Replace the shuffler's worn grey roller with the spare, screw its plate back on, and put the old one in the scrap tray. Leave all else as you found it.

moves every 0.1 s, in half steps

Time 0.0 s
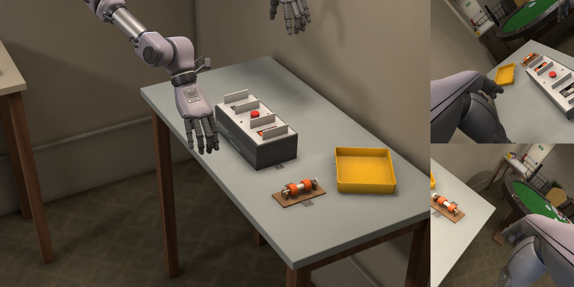C533 R485738625500600500545500411096t515488623i526605624m505606625r484606622l460602603e411651684 L544708729500600500455500589096t515512623i526395624m505394625r484394622l460398603e515635827

hold
B505499496
B518495487
B533491475
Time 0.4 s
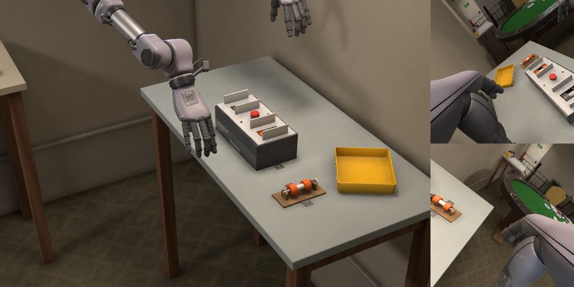C533 R483739620500600500543500410096t515488623i526605624m505606625r484606622l460602603e410651681 L544708723500600500457500590096t515512623i526395624m505394625r484394622l460398603e516635823

B544487466
B546487465
B537490472
B522494483
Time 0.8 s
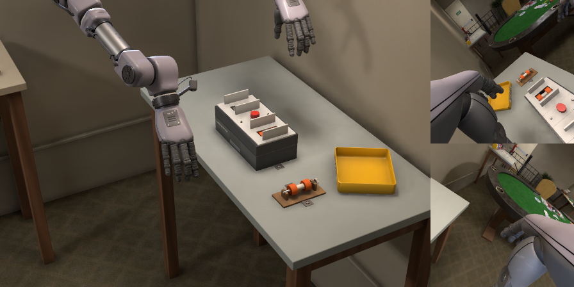C533 R473738595500600500535500406096t515488623i526605624m505606625r484606622l460602603e406651663 L543708692500600500465500594096t515512623i526395624m505394625r484394622l460398603e525635796

hold
hold
hold
hold
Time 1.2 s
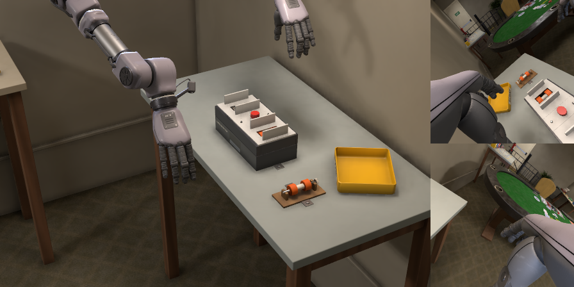C533 R473738595500600500535500406096t515488623i526605624m505606625r484606622l460602603e406651661 L543708692500600500465500594096t515512623i526395624m505394625r484394622l460398603e525635792

hold
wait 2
Lm500508500r500502500
Lm500530494r502525500l502510504
Lm500553474r505555484l508539504
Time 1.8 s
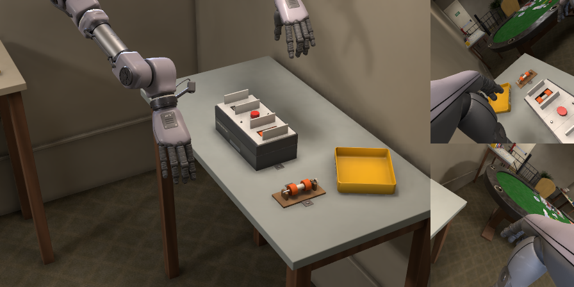C533 R473738595500600500535500406096t515488623i526605624m505606625r484606622l460602603e406651662 L543708692500600500465500594096t515512623i526395624m505406625r485401622l461400604e525635793

Li500501500m500551453r504559458l512561482
Lm500529457r502537446l510551455
Lr500511465l504523457
Lr500501485
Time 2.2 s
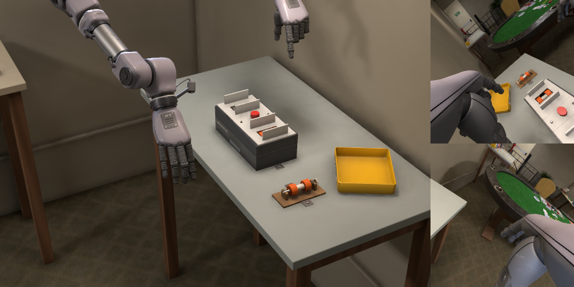C533 R473738595500600500535500406096t515488623i526605624m505606625r484606622l460602603e406651662 L543708692500600500465500594072t515512623i526396625m505456576r489460571l473464568e525635792

Lm500501498r500500495l500500493
L496504498t500498500i499506501l500500496
L485520489500504500500t500495501i499510501
L470542479500508500500t500492501i499512501
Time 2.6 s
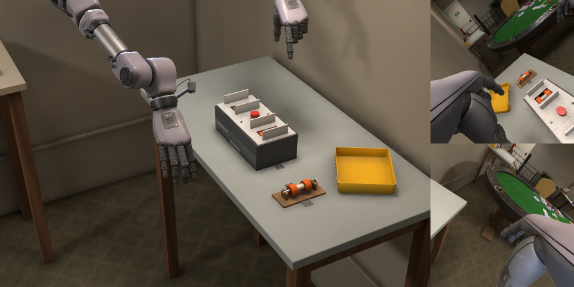C533 R473738595500600500535500406096t515488623i526605624m505606625r484606622l460602603e406651662 L542709691500600500466500594066t515510623i525402625m505457574r489460566l473463560e522640792

L449568466500516500500t500490501i499511500
L435584457500522500500t500489500i499510500
L427590452500524500500t500489500i499510500
L433586454500522500500t500490500i499510500
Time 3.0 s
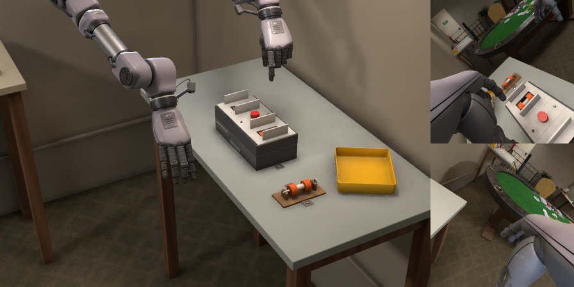C533 R473738595500600500535500406096t515488623i526605624m505606625r484606622l460602603e406651662 L530725683500600500479500598046t515497624i524415626m505457574r489460566l473463560e497666782

L449564466500516500500t500489500i499511500
L466544477500510500500t500489500i499511500
L483522489t500490500i500505500
Lt500492500i500505500
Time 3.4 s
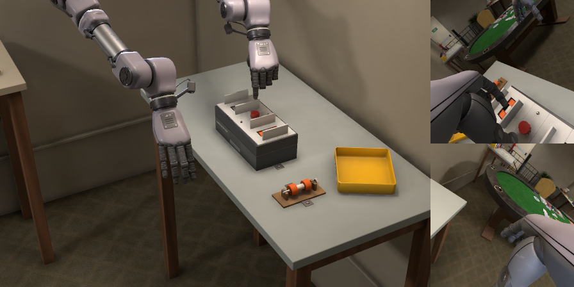C533 R473738595500600500535500406096t515488623i526605624m505606625r484606622l460602603e406651662 L522735678500600500487500599027t515484624i523428626m505457574r489460566l473463560e485673773

Lt500503500i500502500
Lt501490498i499516496m500500499r500500499l500500499
Lt500499500i500501500m500500501r500500501l500500499
Lt499496500m500500501r500500501l500500501
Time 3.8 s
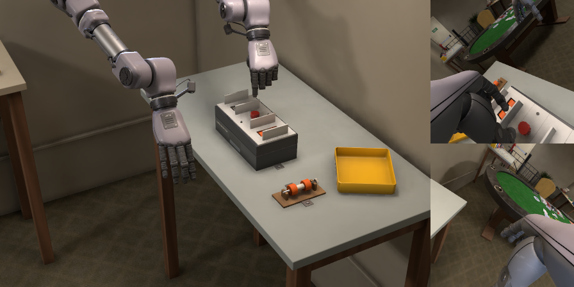C533 R473738595500600500535500406096t515488623i526605624m505606625r484606622l460602603e406651662 L522735678500600500487500599015t516477624i522438624m505457574r489460565l473462559e485673773

L501500503t500491499i500504499m500500499r500500499l500500499
Lt499498500i500497500m500499500r500501500l500500501
Lt500501501
Lt500504501m500500501r500500501l500500501
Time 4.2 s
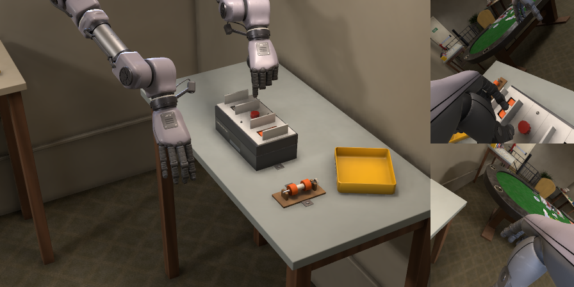C533 R473738595500600500535500406096t515488623i526605624m505606625r484606622l460602603e406651662 L522735678500600500487500599016t515475624i522433625m505456574r489460566l473463560e485673774

L502500501i500498501
hold
L500502500500512500500
L498508499500530500500
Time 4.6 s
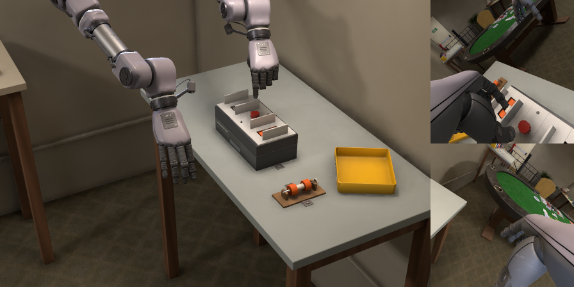C533 R473738595500600500535500406096t515488623i526605624m505606625r484606622l460602603e406651662 L522735678500600500489500599018t515477624i522430626m505456575r489460566l473463560e486673774

L498512499500552500500
L498516499500572500500
L498516499500586500500
L499514497500594500500
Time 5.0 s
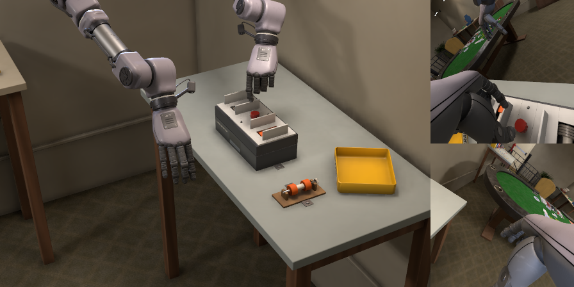C533 R473738595500600500535500406096t515488623i526605624m505606625r484606622l460602603e406651662 L522739678500600500535499594018t515477624i522430626m505456575r489460566l473463560e497671769

L499514497499594502500
L498514499499596502500
L498512499501596503500
L496512498502596501500
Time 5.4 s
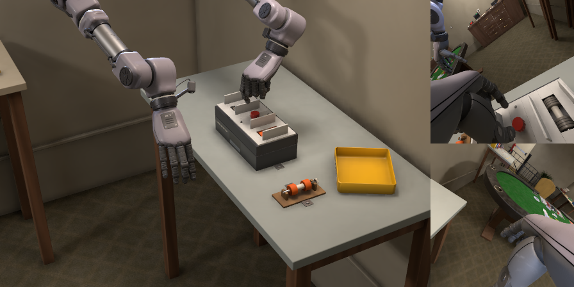C533 R473738595500600500535500406096t515488623i526605624m505606625r484606622l460602603e406651662 L522742678500600499585500553018t515477624i522430626m505456575r489460566l473463560e502671753

L496514498502596501500
L497520501502594501500
L498522499502594501500
L496520498503588499500
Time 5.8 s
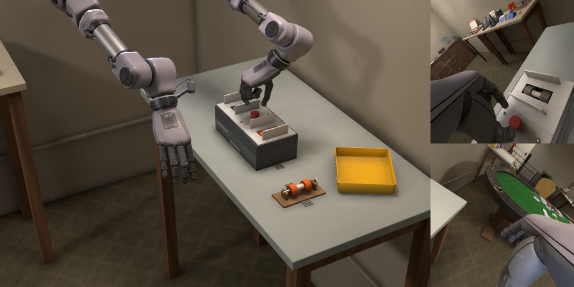C533 R473738595500600500535500406096t515488623i526605624m505606625r484606622l460602603e406651662 L521745678499600499599500490018t515477624i522431626m505456575r489460566l473463560e499672731

L496518498503576499500
L498514499503558499500
L500508500503536499500
hold
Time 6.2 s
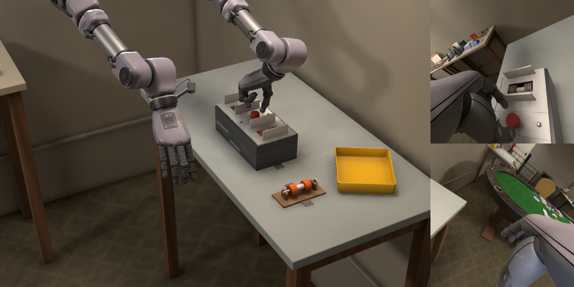C533 R473738595500600500535500406096t515488623i526605624m505606625r484606622l460602603e406651662 L521748678499600500587501450018t515477624i522431626m505456575r489460566l473463560e494670718

hold
hold
L500502500
L500514500
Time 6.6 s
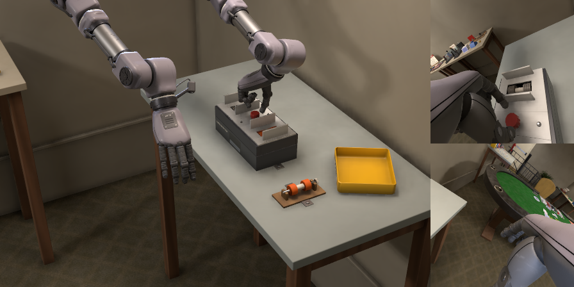C533 R473738595500600500535500406096t515488623i526605624m505606625r484606622l460602603e406651662 L521749678500600500586500449018t515477624i522431626m505456575r489460566l473463560e494670718

L498526499t500498500i500503500
L498528499498500499500t500494500i500506500
L500524500
L501514503t500495500i500506500
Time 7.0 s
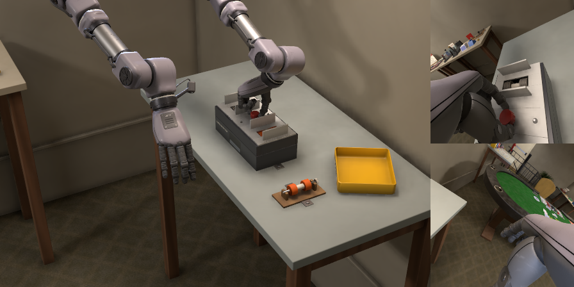C533 R473738595500600500535500406096t515488623i526605624m505606625r484606622l460602603e406651662 L521754678500600500586500449012t515473625i522435626m505456575r489460566l473463560e494669715

L500506500501490498500t500496499i499505499m500500499l500500499
L500502500501450498500t501488496i499513495m500500497r500500497l500500498
L503502499500406500500t502480493i498520491l500500497
L504500500497382501500t503478492i499520491m500500497r500500497
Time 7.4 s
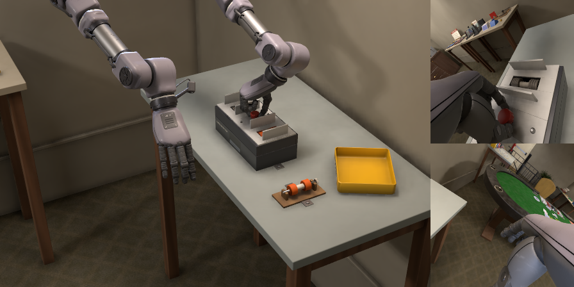C533 R473738595500600500535500406096t515488623i526605624m505606625r484606622l460602603e406651662 L521754678501600501599499490008t513470624i522438625m505456572r489460564l473462558e497670721

L503498499497372501500i498521492m500500497r500500497l500500498
L503498499497372501500t505480494m500500497r500500497l500500498
L504498500497372501500m500500497r500500497l500500498
L504498500498372499500t506479493m500500497r500500497l500500498
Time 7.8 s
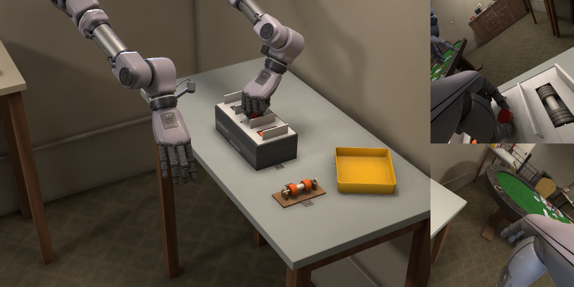C533 R473738595500600500535500406096t515488623i526605624m505606625r484606622l460602603e406651661 L521754678500600501570499571008t513470624i522438625m505456568r489460560l473462555e499673749

L504498502498372499500
L504498502498378499500i498521491m500500497r500499497l500499498
L504500502497384497500
L504498502497392497500m500500497l500499498
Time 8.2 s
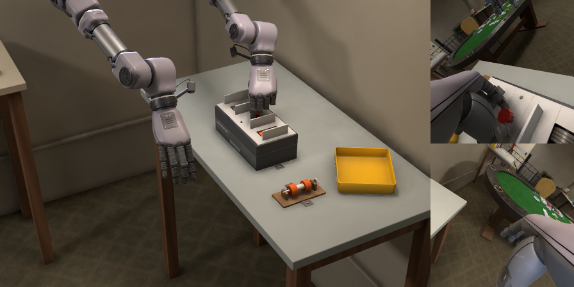C533 R473738595500600500535500406096t515488623i526605624m505606625r484606622l460602603e405651661 L522754678499600501494499600008t514470624i522438625m505456565r488459557l473462553e486676765

L501498503499398497500m500499498r500499499l500499498
L501498503501402498500
L501498503502404496500
L501498503502402496500
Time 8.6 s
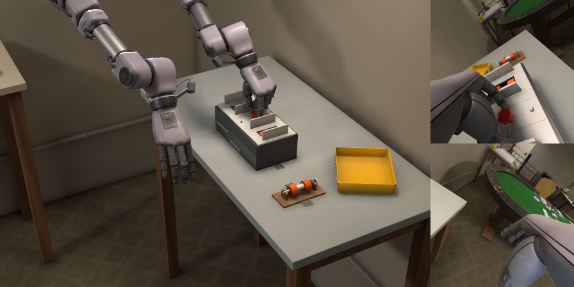C533 R473738595500600500535500406096t515488623i526605624m505606625r484606622l460602603e406651661 L522754678499600500432499573009t514470624i522438625m505455563r488458556l472461551e469679764

L501500503502396496500
L498500504501384498500
L498498504501374498500
L498498504501372498500
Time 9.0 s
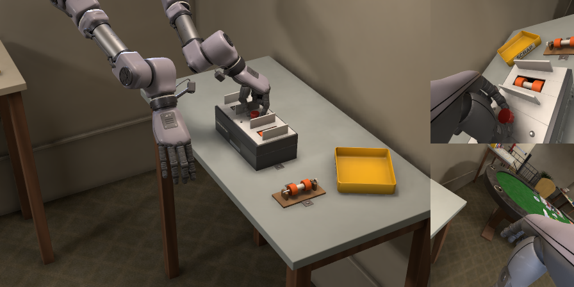C533 R473738595500600500535500406096t515488623i526605624m505606625r484606622l460602603e406651662 L521754679499600499400499500009t514470624i522438625m505455563r488458556l472461551e460680750

L497498501503374499500
L497498501502374501500
L497498501502372501500
L497498501502374501500
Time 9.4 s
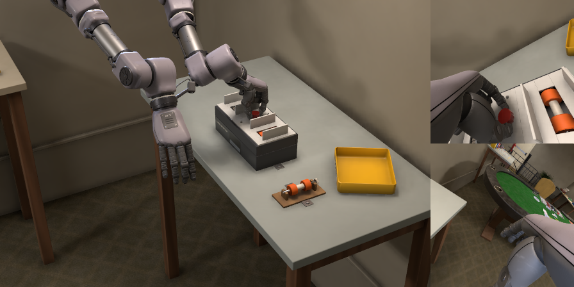C533 R473738595500600500535500406096t515488623i526605624m505606625r484606622l460602603e406651662 L521754679500600499437499423009t514470624i522438625m505455563r488458556l472461551e465679729

L498498499502370501500t503489497i499511496
L498498499502372501500t500499500i500500501
L498498499502426501500t500501500i500499500
L499498502501520503500
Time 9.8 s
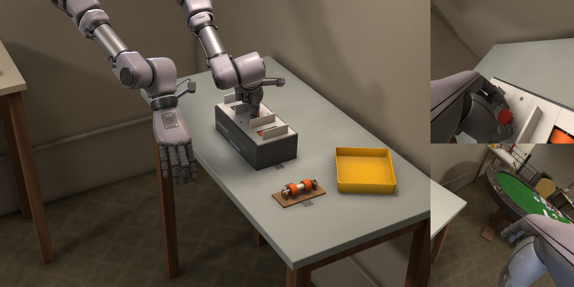C533 R473738594500600500535500406096t515488623i526605624m505606625r484606622l460602603e405651662 L521754678501600500496500400012t513472624i522436626m505455563r488458556l472461551e477672713

L498502506499596502500t501500500i500500499
L500502504500624500500t500501500i500499500
L503500503500630500500t500504500i500495500m500500501
L504500502498628499500t500504500i500495500m500501505r500501505l500501504
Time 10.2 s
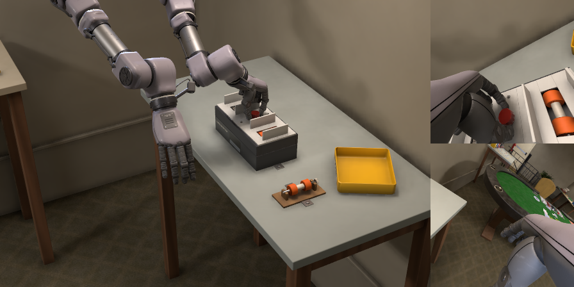C533 R473738595500600500535500406096t515488623i526605624m505606625r484606622l460602603e405651661 L521754679499600500424499435016t514475624i522433626m505455564r488458556l472461551e466678727

L504500502498630499500t501503500m500500506r500502506l500502505
L504500502499630497500t501501500m500500506r500502506l500502505
L504498500499632497500m500500506r500501505l500500504
L503496499496632498500m500501505r500500504l500500503
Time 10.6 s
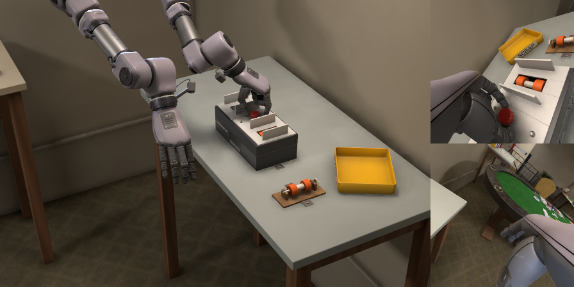C533 R473738595500600500535500406096t515488623i526605624m505606625r484606622l460602603e406651661 L522754679499600502402499520019t515477624i522430625m505456572r489460564l473462558e461680749

L503496497496622498500
L503496497496612498500l500500501
L502496496498604499500l500500501
L502496496498602499500
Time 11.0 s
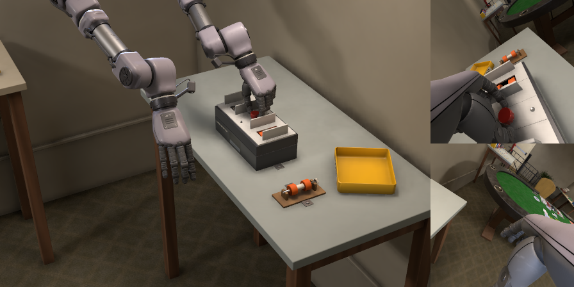C533 R473738595500600500535500406096t515488623i526605624m505606625r484606622l460602603e405651661 L522754679500600502443498582018t515477624i522430625m505457574r489460566l473463559e468679763

L502496496498600499500
L502496496497602501500
L500496496497604501500
L500498496497612501500
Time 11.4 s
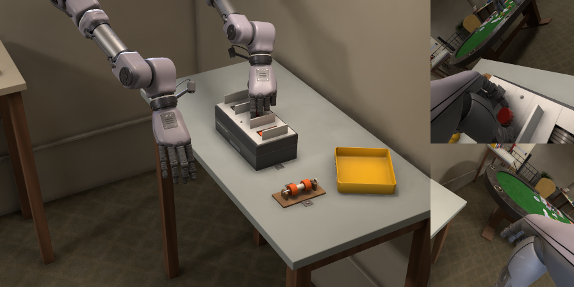C533 R473738595500600500535500406096t515488623i526605624m505606625r484606622l460602603e405651662 L522754678500600501511499599018t515477624i523430625m505457574r489460566l473463560e484676765

L499498497497620501500
L499496497499624502500
L499496497499628502500
L497498497499628502500
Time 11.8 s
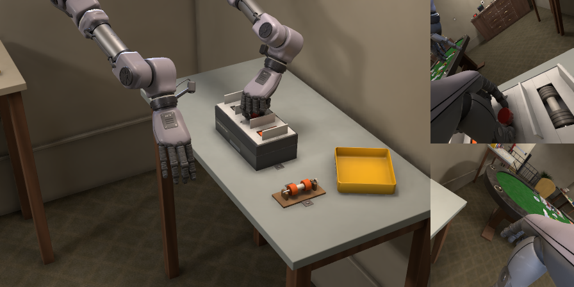C533 R473738595500600500535500406096t515488623i526605624m505606625r484606622l460602603e406651662 L522754678501600500582499557018t515477624i523430625m505457574r489460566l473463560e498673750

L496498498499628502500
L496498498500630500500t500499500i500501500
L498498499500632500500t500495500i499504500
L496498500502622501500
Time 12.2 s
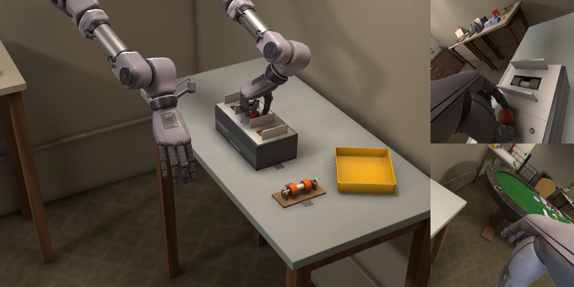C533 R473738595500600500535500406096t515488623i526605624m505606625r484606622l460602603e406651662 L521754678500600499596500471015t515474624i522433626m505457574r489460566l473463560e498670723

L496498500502580501500t500496500i499505500
Lt500499500i499505500
Lt500501500i500505500
L500500500501502498500t501492498i500506498m500500499r500500499l500500499
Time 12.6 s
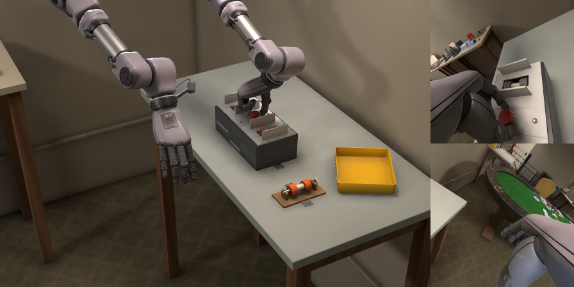C533 R473738595500600500535500406096t515488623i526605624m505606625r484606622l460602603e406651662 L520754678500600500586500449013t515474625i522437626m505457574r489460566l473463560e494669715

Lt502483495i499514494m500500497r500500497l500500497
Lt502476492i498520491
L501500498500492500500t502478493i498518492m500500497r500500497l500500497
L502500496500450500500t502482495i499514495m500500497r500500497l500500498
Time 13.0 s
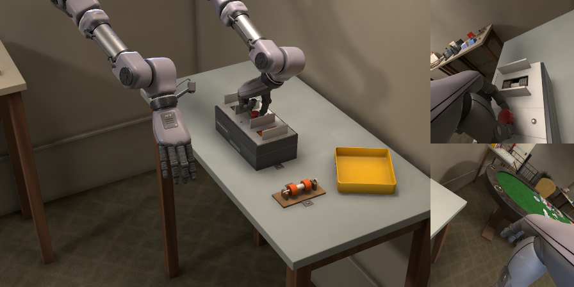C533 R473738595500600500535500406096t515488623i526605624m505606625r484606622l460602603e406651662 L521754678500600500588500453010t514472624i522438625m505457570r489460562l473463556e494669715

L502500496500404500500t503482495i499515495m500500497l500500498
L505498498500380500500t503485496i499513496m500500497r500500497l500500498
L505498498498374499500t505485496i499515495m500500497l500499498
L504498500498370499500t505485496i498516494m500500497r500499497l500499498
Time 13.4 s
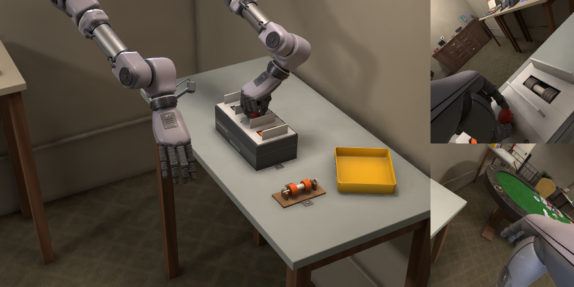C533 R473738595500600500535500406096t515488623i526605624m505606625r484606622l460602603e405651661 L521754677501600501594499534009t513470624i522437625m505457566r489460559l473462554e499672735

L504498500497372501500
L504500502497374501500m500500497r500499498l500499498
L504500502496372498500
L503498503497380497500
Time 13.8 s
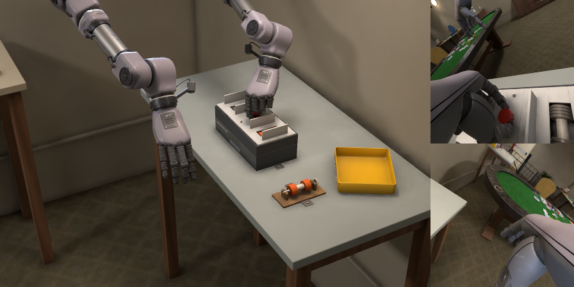C533 R473738595500600500535500406096t515488623i526605624m505606625r484606622l460602603e405651661 L522754678499600501534499594009t513471624i522437625m505456563r488459557l472461551e494674759

L503498503497384497500m500498499r500499499l500499499
L503498503499390497500
L501498503499396497500
L501498503499402497500
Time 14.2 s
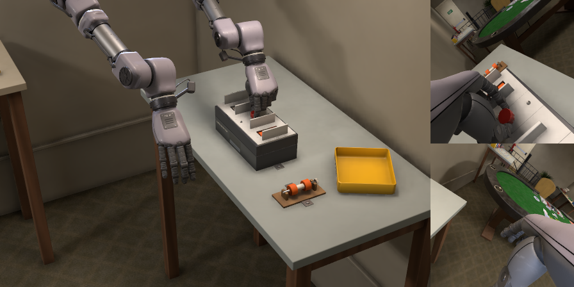C533 R473738595500600500535500406096t515488623i526605624m505606625r484606622l460602603e406651661 L522754678498600500460499592010t513471624i522437625m505455562r488458556l472460551e477677766

L501500503499402497500
L501500503502402496500
L499498502502398496500
L499500502501386498500
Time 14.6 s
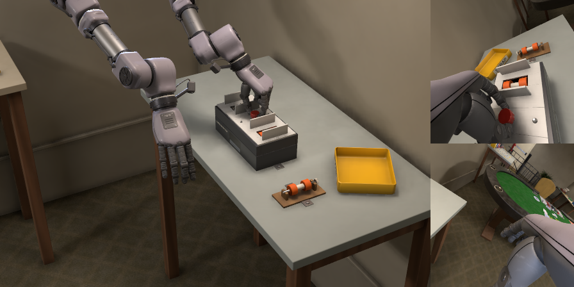C533 R473738595500600500535500406096t515488623i526605624m505606625r484606622l460602603e406651662 L522754679499600500410499543010t514471624i522437625m505455563r488458556l472460551e464680759

L499500502501376498500
L497498501501372498500t505484496i499515495r500499500
L497498501501372498500
L497500501502372501500
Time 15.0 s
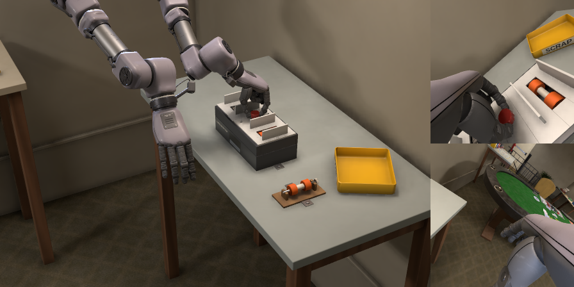C533 R473738595500600500535500406096t515488623i526605624m505606625r484606622l460602603e406651662 L521754679500600499409500458010t514471624i522438625m505455563r488457556l472460551e461680740

L498500499502372501500
L498500499502372501500
L499500497501374503500t502492498i499508498
L499498497501372503500t501500500i500499500
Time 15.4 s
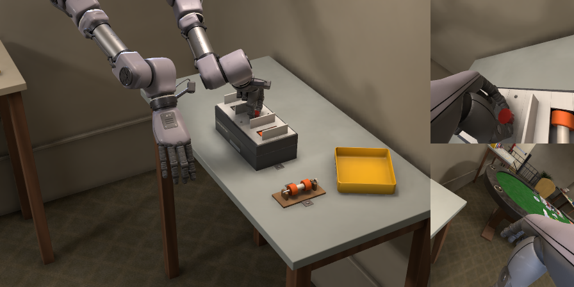C533 R473738595500600500535500406096t515488623i526605624m505606625r484606622l460602603e406651662 L521754678501600499477499403011t514471624i522437625m505455563r488457556l472460551e471676719

L499498497501426503500t500501500
L500500500501522503500
L498504504501596503500t501501500i500500499
L498502504501622503500
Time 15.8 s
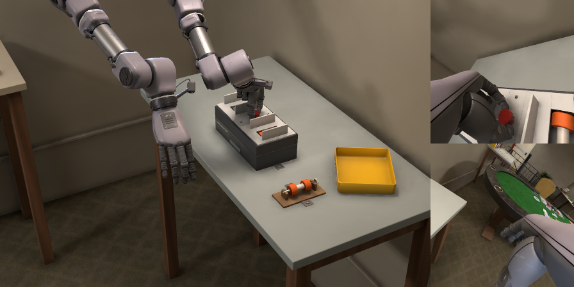C533 R473738595500600500535500406096t515488623i526605624m505606625r484606622l460602603e406651662 L521754679500600500459500409014t514474625i522435625m505455563r488457556l472460551e472675718

L503502503499628502500t500504500i500496500
L506500502498632499500
L503502503498630499500
L502500501498630499500m500501505r500502504l500501504
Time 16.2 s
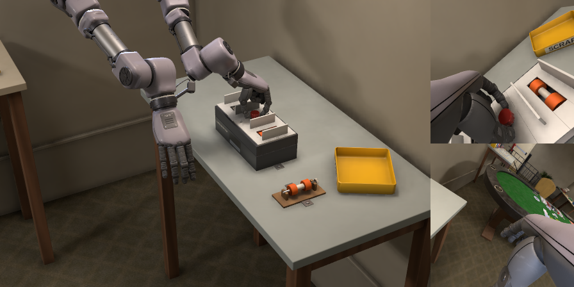C533 R473738595500600500535500406096t515488623i526605624m505606625r484606622l460602603e406651661 L521754679499600500403499475019t514477624i522432625m505455563r488457556l472460551e461680738

L504500500498630499500t501500500i500499500m500502507r500503506l501502505
L503500499498630499500m500502507r500503507l501502506
L503498499498626499500m500500506r500501506l500501505
L503498497498614499500m500500505r500500504
